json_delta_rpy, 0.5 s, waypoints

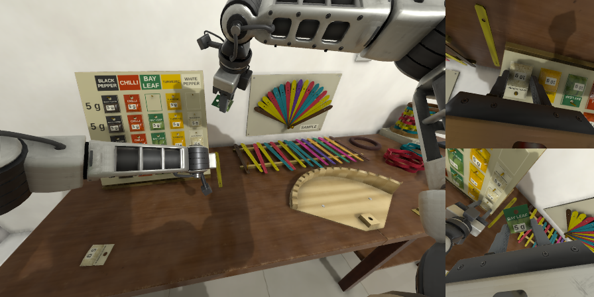R 526 -230 305, 55 -14 -82, 54 -69 48, 45. L 566 -136 73, 73 -19 -65, 26 97 0, 45. Base. Camera 122 -37 421, 77 -35 -53, -41 -91 0

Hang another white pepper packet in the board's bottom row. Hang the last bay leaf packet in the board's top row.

{"right": {"position": {"x": -0.1, "y": -0.1, "z": 0.1}, "grip": 0.38}, "left": {"position": {"x": 4.7, "y": -0.9, "z": -2.6}, "rotation": {"roll": -0.3, "pitch": -0.5, "yaw": 0.0}, "grip": 0.38}}
